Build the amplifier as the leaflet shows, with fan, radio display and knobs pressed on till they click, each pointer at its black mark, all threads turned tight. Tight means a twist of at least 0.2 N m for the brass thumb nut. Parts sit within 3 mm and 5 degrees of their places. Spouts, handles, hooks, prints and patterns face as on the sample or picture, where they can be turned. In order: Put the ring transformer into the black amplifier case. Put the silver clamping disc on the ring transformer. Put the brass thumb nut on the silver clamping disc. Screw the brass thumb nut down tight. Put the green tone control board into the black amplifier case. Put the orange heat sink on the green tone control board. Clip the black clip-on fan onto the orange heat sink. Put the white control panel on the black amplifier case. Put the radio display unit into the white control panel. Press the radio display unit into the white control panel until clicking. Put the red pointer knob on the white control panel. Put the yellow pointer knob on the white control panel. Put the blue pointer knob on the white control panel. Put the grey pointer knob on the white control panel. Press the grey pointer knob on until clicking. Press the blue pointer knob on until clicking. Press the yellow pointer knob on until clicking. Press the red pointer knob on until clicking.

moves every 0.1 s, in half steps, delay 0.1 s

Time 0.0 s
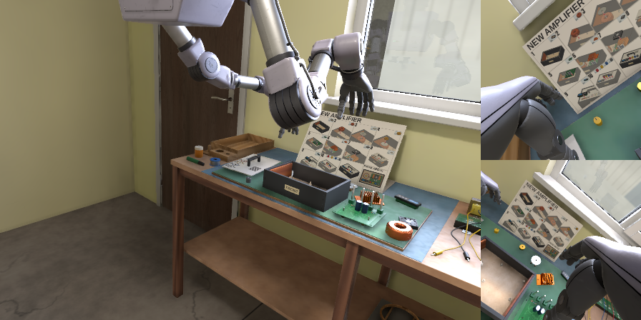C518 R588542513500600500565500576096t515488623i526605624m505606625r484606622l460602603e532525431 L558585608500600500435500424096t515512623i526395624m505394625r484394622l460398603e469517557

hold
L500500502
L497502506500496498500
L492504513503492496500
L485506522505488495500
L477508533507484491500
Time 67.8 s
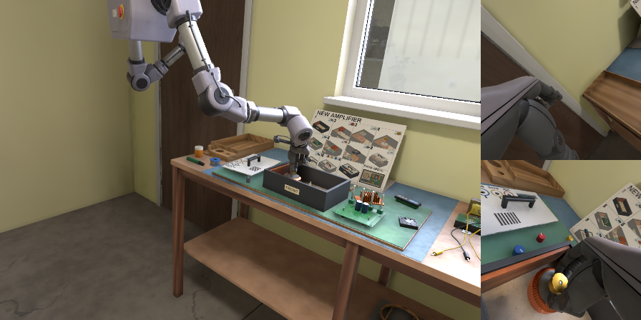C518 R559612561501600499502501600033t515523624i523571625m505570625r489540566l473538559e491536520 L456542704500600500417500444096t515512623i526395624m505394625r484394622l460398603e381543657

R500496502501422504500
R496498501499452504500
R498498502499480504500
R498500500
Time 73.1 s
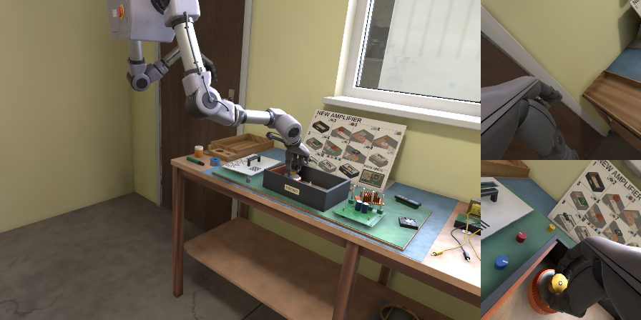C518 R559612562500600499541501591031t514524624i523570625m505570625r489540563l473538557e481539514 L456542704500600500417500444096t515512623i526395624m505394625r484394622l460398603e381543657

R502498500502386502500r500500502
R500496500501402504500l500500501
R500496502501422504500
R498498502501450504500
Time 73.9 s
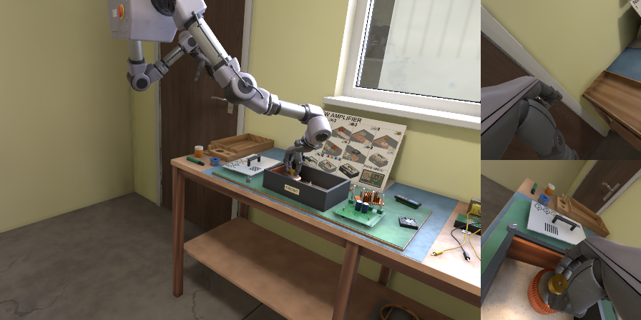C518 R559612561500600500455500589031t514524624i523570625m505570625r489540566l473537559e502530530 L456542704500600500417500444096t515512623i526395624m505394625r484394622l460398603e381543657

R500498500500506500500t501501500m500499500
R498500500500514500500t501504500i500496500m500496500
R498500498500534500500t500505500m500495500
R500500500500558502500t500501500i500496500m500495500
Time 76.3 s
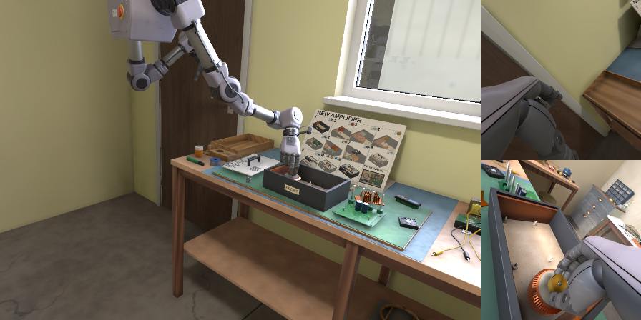C518 R559612562501600500485500401024t513527624i522566625m505565625r488543556l472540551e492532562 L456542704500600500417500444096t515512623i526395624m505394625r484394622l460398603e381543657

hold
hold
R504498499498498500500t504516496i499493498m500494498
R504498499498496500500t502507499i500497499m500498499
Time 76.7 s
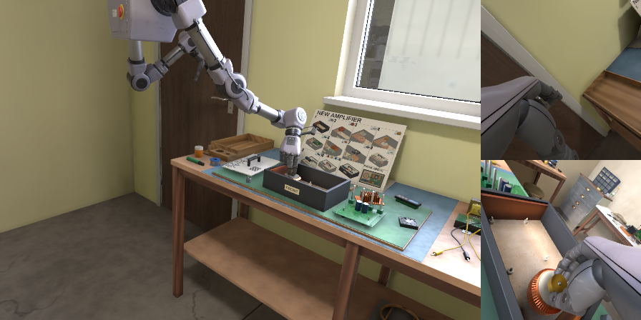C518 R559612562500600500481500402024t514527624i522566625m505565625r488543556l472540551e493532562 L456542704500600500417500444096t515512623i526395624m505394625r484394622l460398603e381543657

R504498499500492500500t500499500i500501500m500501500
R504498499500482500500
R504498499500458500500i500501500m500501500
R502500500500432500500t501500500i500501500m500501500
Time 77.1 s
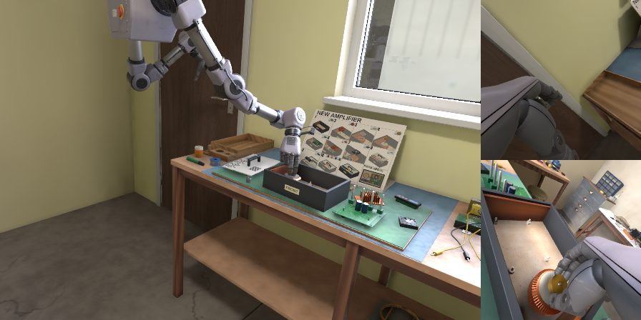C518 R560611561501600500490500400028t513524624i522567625m505567625r488543556l472540551e489535560 L456542704500600500417500444096t515512623i526395624m505394625r484394622l460398603e381543657

R500502500500410500500t500498500i500502500m500502500
R500500500500396500500i500502500m500502500
R498500500500392500500
R498500500500388500500
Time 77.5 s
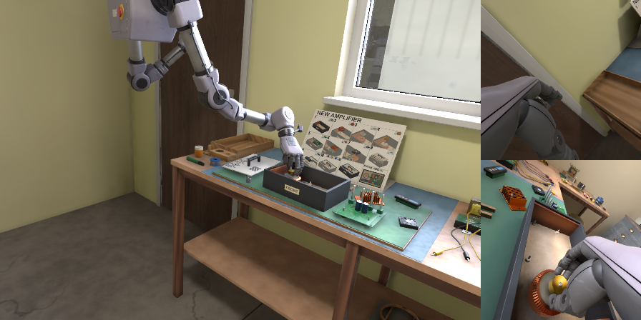C518 R560611562500600501553501415032t513523624i522569625m505569625r488543556l472540551e472544549 L456542704500600500417500444096t515512623i526395624m505394625r484394622l460398603e381543657

R500500500500388498500t501500500m500501500r500498504l500499503
R500500500502386498500t501501500r500499505l500499504
R500500500502386498500m500501500r500499505l500499504
R500500500502388500500r500499506l500499504
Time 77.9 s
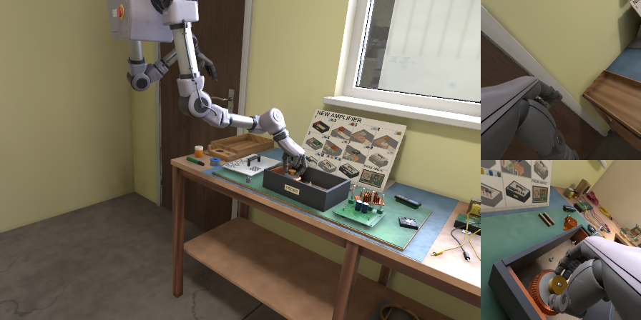C518 R559612562499600500598501479032t514523624i523570625m505570625r488542560l473539554e462547532 L456542704500600500417500444096t515512623i526395624m505394625r484394622l460398603e381543657

R500500500502390500500t501500500l500499504
R502500498502392500500r500499503l500499503
R500500498502392500500r500500502
R502498500502392500500r500500501
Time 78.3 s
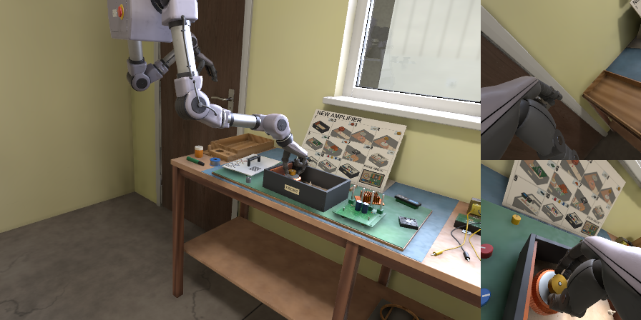C518 R559612562499600499584501554032t515523624i523570625m505570625r489540565l473538559e468544518 L456542704500600500417500444096t515512623i526395624m505394625r484394622l460398603e381543657

R500498500502390502500l500500501
R500498500502386502500
R502498500504386503500
R502498502503390504500
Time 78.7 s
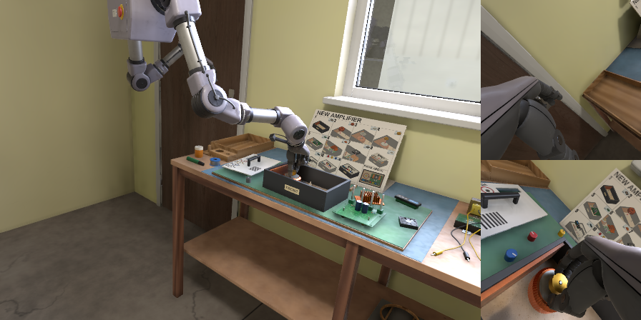C518 R559612561501600498521501598032t515523624i523570625m505570625r489540566l473538560e486538516 L456542704500600500417500444096t515512623i526395624m505394625r484394622l460398603e381543657

R500496502501404504500
R500496502501420504500
R498498500502448502500
hold
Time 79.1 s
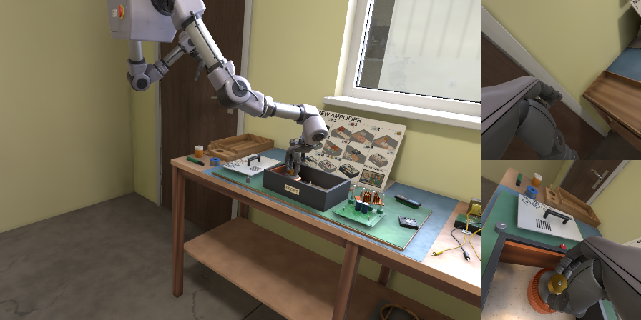C518 R559612561500600500459500591032t515523624i523570625m505570625r489540566l473538560e501531529 L456542704500600500417500444096t515512623i526395624m505394625r484394622l460398603e381543657

hold
hold
R502498502498500502500
hold
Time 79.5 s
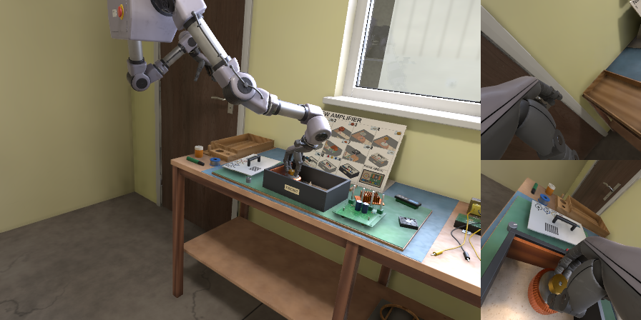C518 R559612561500600500455500589032t515523624i523570625m505570625r489540566l473538560e501531530 L456542704500600500417500444096t515512623i526395624m505394625r484394622l460398603e381543657

R500500502500502500500t500503500i500497500m500497500
R500500500500506500500t500505500i500495500m500495500
R500500498500518500500t500505500i500495500m500495500
R500500500500540500500t500502500i500499500m500499500
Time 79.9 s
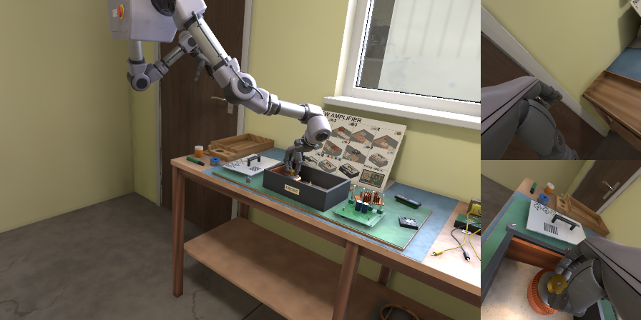C518 R559611562500600499457500590027t515525625i522568626m505567626r489540566l473538560e500531529 L456542704500600500417500444096t515512623i526395624m505394625r484394622l460398603e381543657

R500502500500566500500t501508498i500496499m500497499r500500499l500500499
R500502500500592500500t501515496i499493498m500494497r500500497l500500497
R500502500500608500500t502517495i499491497m500493497
R500500500500612498500r500500497l500500498
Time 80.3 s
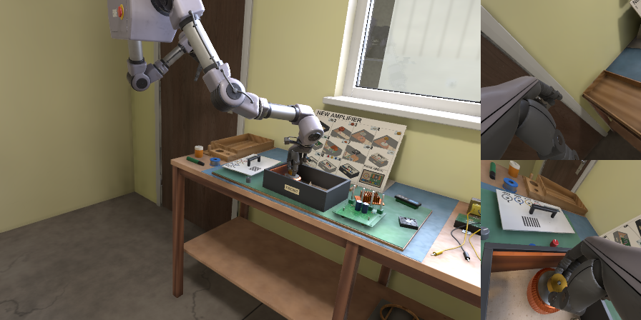C518 R559612561499600499508501600025t515527624i522567625m505566625r489540564l473538558e485538516 L456542704500600500417500444096t515512623i526395624m505394625r484394622l460398603e381543657

R500500502500614498500t502517495i499490497m500492497r500500497l500500498
R500500502501612496500l500500498
R502500502501610496500r500500497l500500498
R502500502500610498500
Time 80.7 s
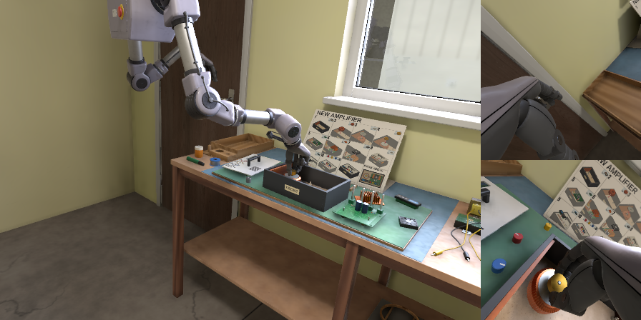C518 R559612561499600500577501564024t514527624i522567625m505566625r489540560l473538555e467544518 L456542704500600500417500444096t515512623i526395624m505394625r484394622l460398603e381543657

R502500502498612498500i499490498m500493498r500501497l500501498
R504498503498612498500
R504500503496614497500
R504500503496614499500t503518495r500501499l500501498
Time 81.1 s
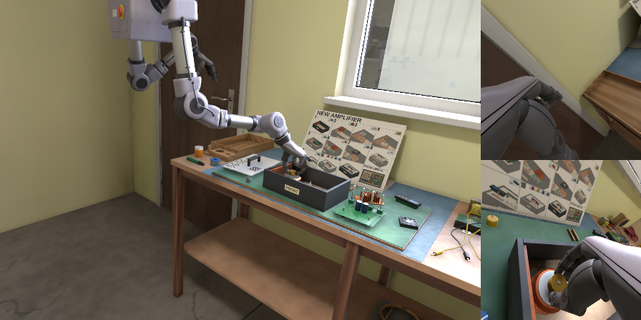C518 R559612561499600502599501490024t514527624i522566625m505565625r488541557l473539553e462547533 L456542704500600500417500444096t515512623i526395624m505394625r484394622l460398603e381543657

R504498503496616499500
R504498501498614500500
R504498501498616500500
R504498501498616502500
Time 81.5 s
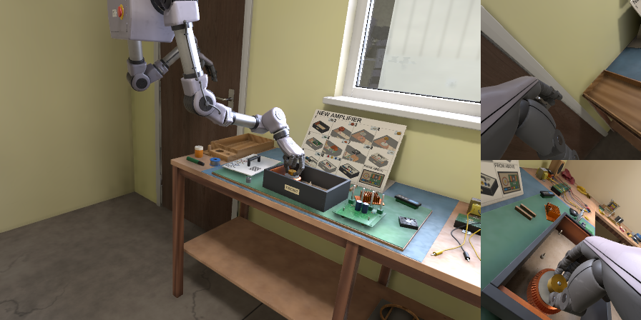C518 R559612562500600502561501421024t514526624i522566625m505565625r488542556l472539551e473544550 L455542704500600500417500444096t515512623i526395624m505394625r484394622l460398603e381543657

R504498501498612502500
R504498501496594501500
R504498501498572502500t505518495r500501499l500501500
R502496498498542502500
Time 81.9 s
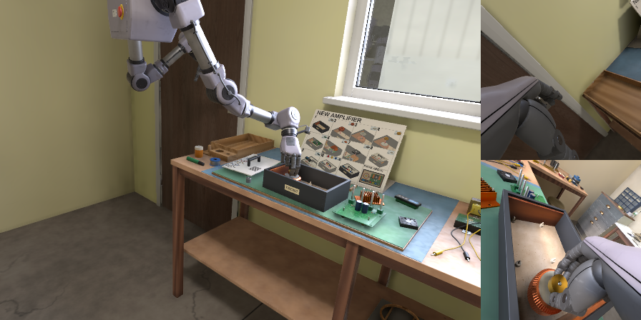C518 R559612562501600500493500400024t513526624i522566625m505565625r488542556l472540551e491533561 L456542704500600500417500444096t515512623i526395624m505394625r484394622l460398603e381543657

hold
hold
R504498499
hold
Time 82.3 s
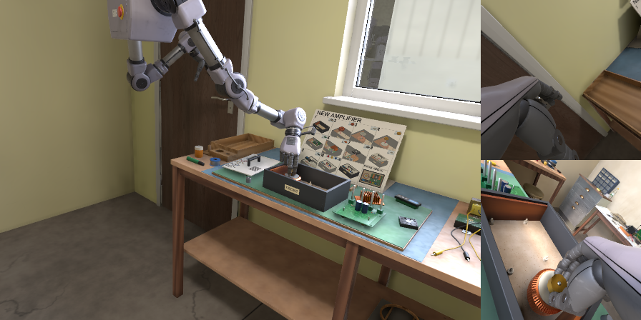C518 R559612562501600500481500402024t514526624i522566625m505565625r488543555l472540551e493531562 L456542704500600500417500444096t515512623i526395624m505394625r484394622l460398603e381543657

hold
R504498499500498500500t503513497i499494498m500495498
R504498499500496500500t501504500i500498500m500499500
R504498499500490500500t500499500i500501500m500501500
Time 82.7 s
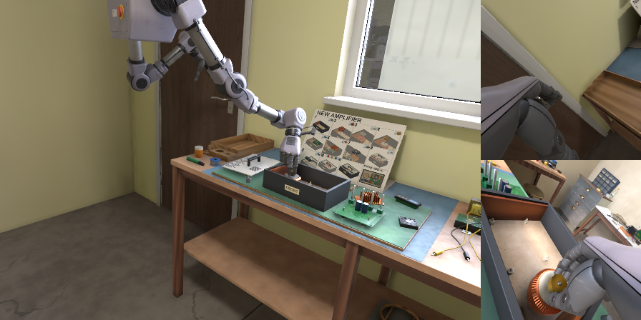C518 R559612562501600500481500402025t514526624i522566625m505566625r488543555l472540551e493532562 L456542704500600500417500444096t515512623i526395624m505394625r484394622l460398603e381543657

R504498499500482502500
R504498501500458502500i500501500m500501500
R502498500500432500500t501500500i500501500m500501500
R498502500500408500500t501498500i500503500m500502500
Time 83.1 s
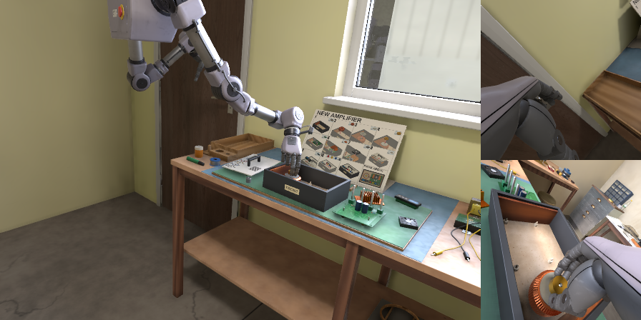C518 R560611562500600500509500400029t514524624i522568626m505568625r488543555l472540551e485537558 L456542704500600500417500444096t515512623i526395624m505394625r484394622l460398603e381543657

R498502500500396500500
R500500500500392500500
R500500500500386500500i500501500m500501500r500499502l500499502
R500500500500388498500t500501500r500498506l500499504
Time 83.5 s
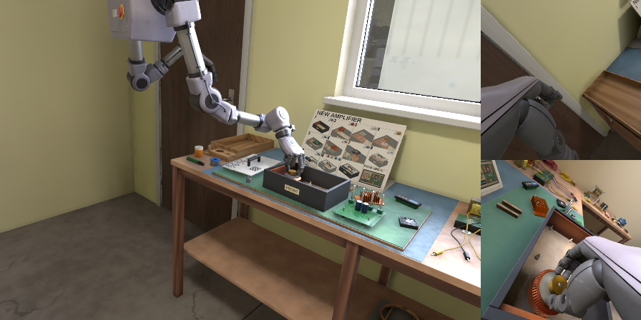C518 R560612562499600500575501434033t514522624i523570626m505569625r488543556l472540552e468546545 L456542704500600500417500444096t515512623i526395624m505394625r484394622l460398603e381543657

R500500500502386498500m500501500r500497506l500499504
R498500500502388500500r500499505l500499504
R500500498502386500500r500499504l500499503
R500500500502388500500l500499502
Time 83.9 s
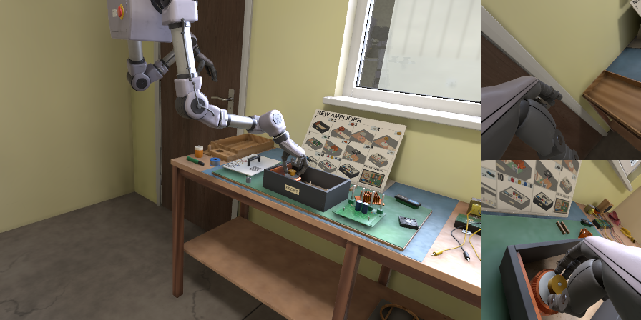C518 R559612562499600499600501509032t514523624i523571626m505570625r489540563l473539557e462547528 L456542704500600500417500444096t515512623i526395624m505394625r484394622l460398603e381543657

R502500498502390500500r500500502l500499502
R500500500502394500500
R502498500504392501500r500500501
R500500500502392502500
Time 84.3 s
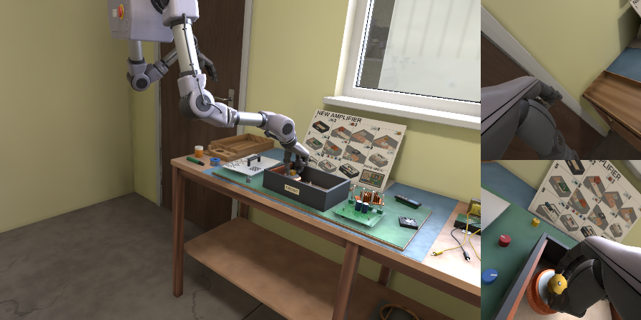C518 R559612562500600499566501575032t514523624i523571626m505570625r489540565l473538559e472543515 L456542704500600500417500444096t515512623i526395624m505394625r484394622l460398603e381543657

R502498500502388502500r500500501
R502498500501388504500l500500501
R502496500503386504500
R500496502503402504500
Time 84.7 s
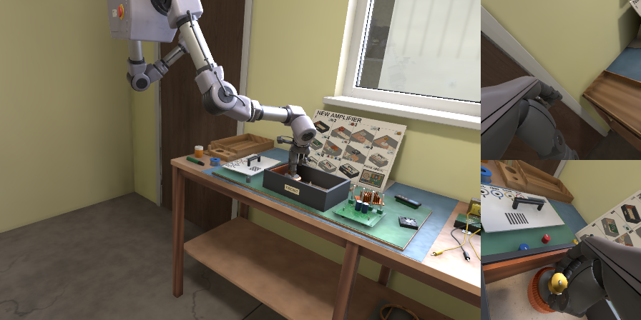C518 R560612561500600499492501600032t514523624i523571626m505570625r489540566l473538560e491536520 L456542704500600500417500444096t515512623i526395624m505394625r484394622l460398603e381543657

R498498502502420502500
R498498502500450502500
hold
R498498500499496504500
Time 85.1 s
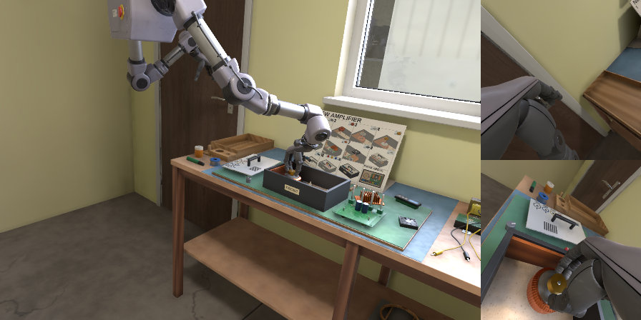C518 R560611562500600500454501589032t514523624i523571626m505570625r489540566l473538560e501531530 L456542704500600500417500444096t515512623i526395624m505394625r484394622l460398603e381543657

R498500500
hold
Rt501501500i500498500m500498500
R500500500500504500500t501505500i499495500m500495500
